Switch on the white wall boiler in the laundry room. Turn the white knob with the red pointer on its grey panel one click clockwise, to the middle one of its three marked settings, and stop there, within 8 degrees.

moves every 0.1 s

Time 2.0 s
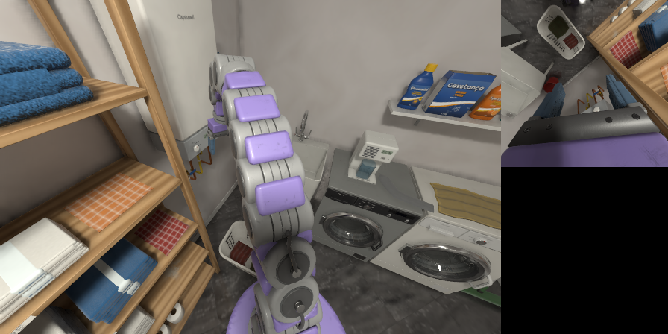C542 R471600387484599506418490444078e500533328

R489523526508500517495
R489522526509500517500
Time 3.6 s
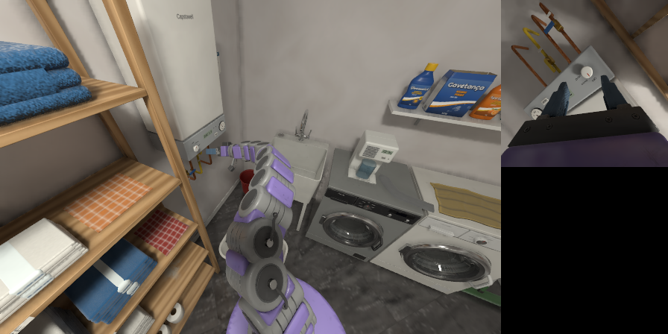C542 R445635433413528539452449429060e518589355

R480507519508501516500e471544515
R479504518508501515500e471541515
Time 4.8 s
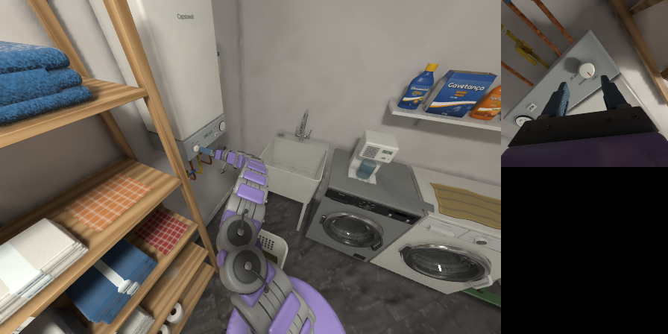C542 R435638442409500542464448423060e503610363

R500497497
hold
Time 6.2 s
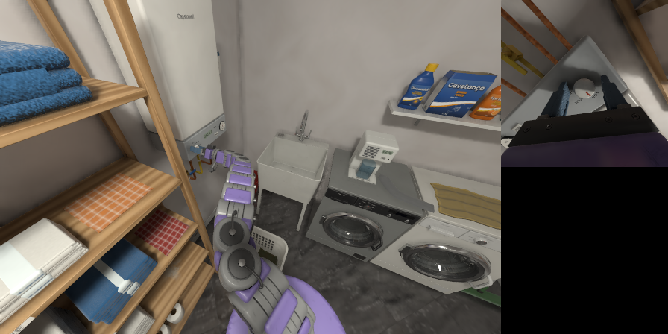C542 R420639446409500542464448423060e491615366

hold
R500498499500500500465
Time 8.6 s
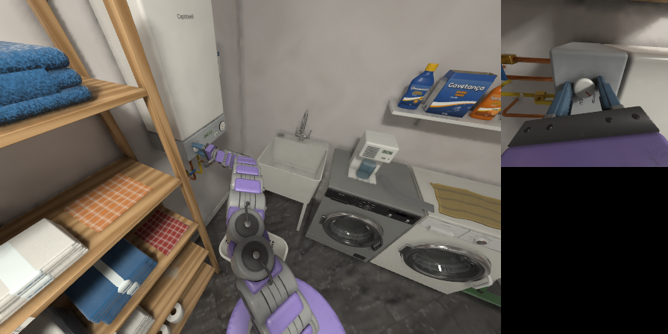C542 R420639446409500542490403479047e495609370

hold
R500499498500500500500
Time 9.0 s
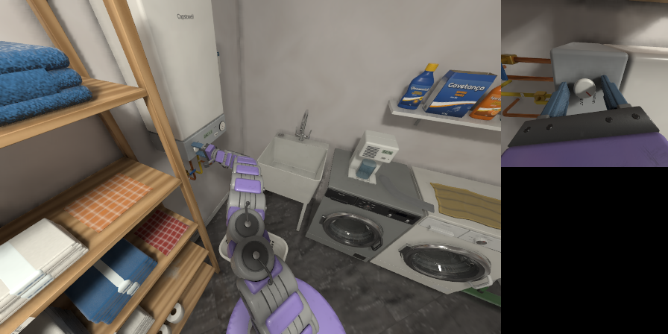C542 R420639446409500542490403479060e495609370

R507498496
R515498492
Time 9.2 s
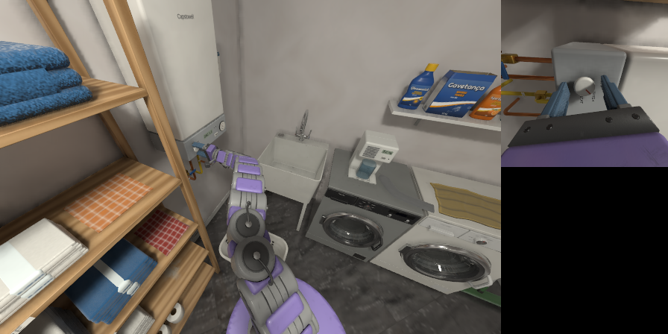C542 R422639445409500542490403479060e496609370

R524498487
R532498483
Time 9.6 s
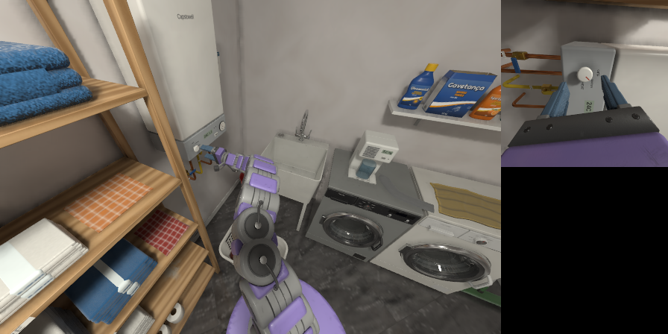C542 R436639438410500543490403479060e509604366

R535498483
R527499486
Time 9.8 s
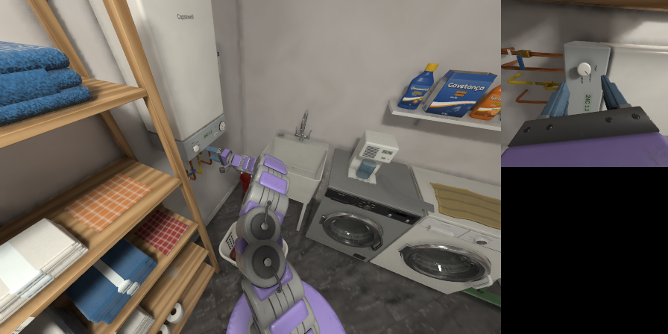C542 R442639436410500543490403479060e517602364

R518500491
R510499495
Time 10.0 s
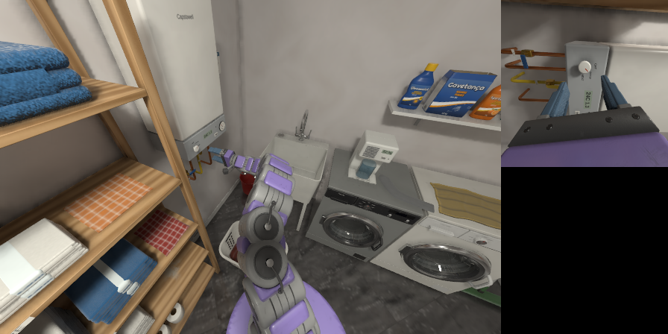C542 R446639434409500543490403479060e521602363

hold
hold
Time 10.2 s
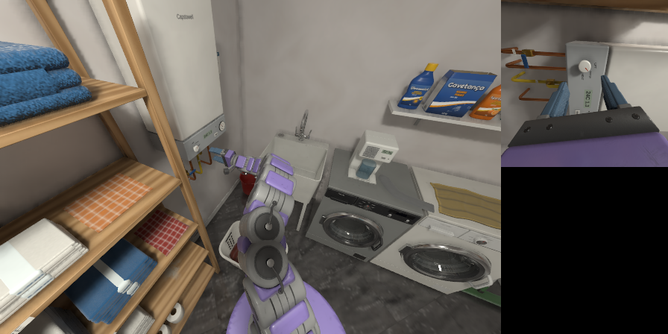C542 R447639433409500542490403479060e522602363

hold
R500498498
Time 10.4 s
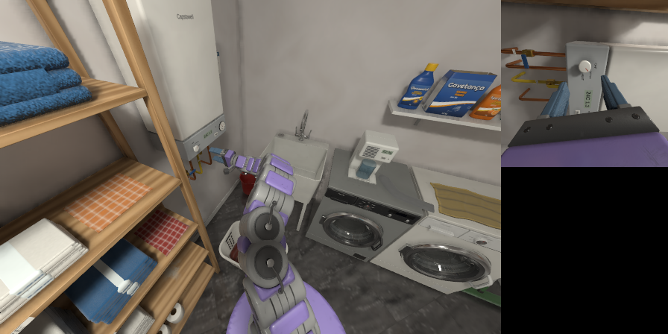C542 R447639433409500542490403479060e522602363

hold
hold
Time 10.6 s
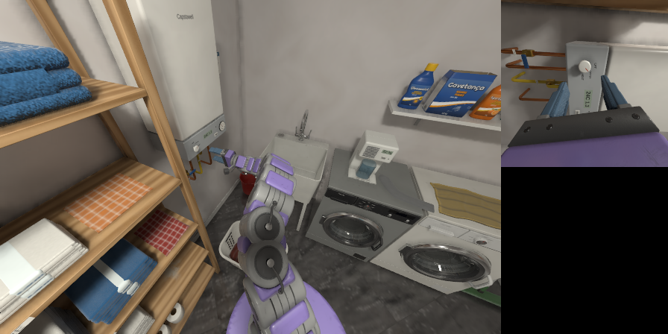C542 R447639433409500542490403479060e522601363

hold
hold
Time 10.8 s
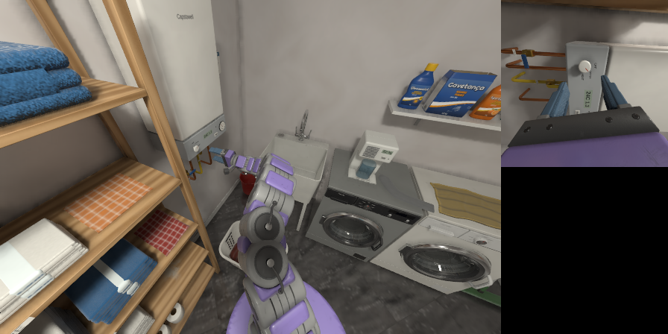C542 R447639433409500542490403479060e522601363

hold
hold
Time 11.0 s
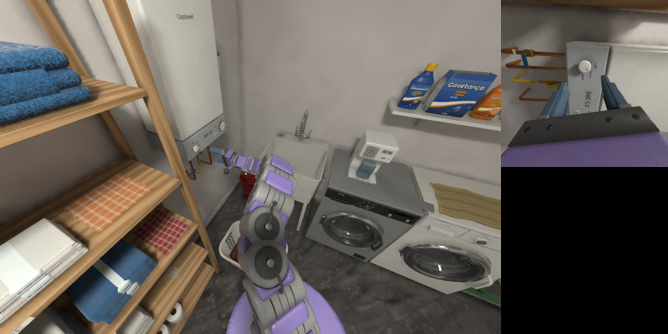C542 R447639433409500542490403479060e522601363

hold
hold
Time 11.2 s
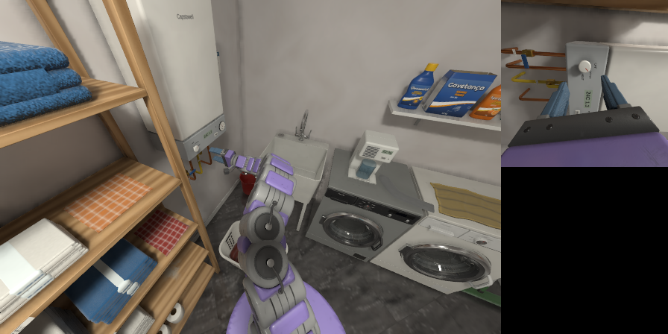C542 R447639433409500542490403479060e522601363

hold
hold
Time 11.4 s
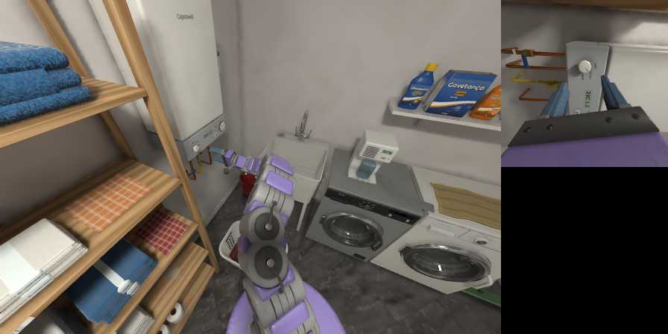C542 R447639433409500542490403479060e522601363

hold
hold
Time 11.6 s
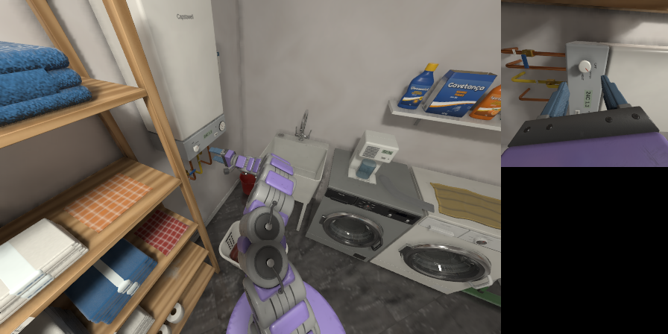C542 R447639433409500542490403479060e522601363

done
